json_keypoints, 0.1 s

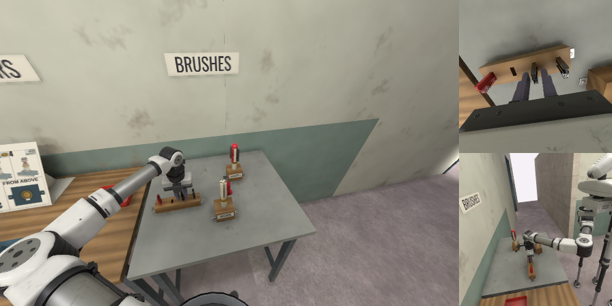R 734 86 70, 1 1 -100, -1 -100 -1, 24. Base. Camera 255 -20 629, 79 -19 -59, -23 -97 0
{"arm": {"points": [732.9, 84.8, 190.3, 734.2, 107.7, 70.5, 733.6, 63.9, 70.1]}, "base": [0.0, 0.0, 0.000]}

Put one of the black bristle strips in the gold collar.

{"arm": {"points": [732.6, 84.7, 191.3, 734.0, 99.2, 71.5, 733.6, 72.4, 71.2]}}
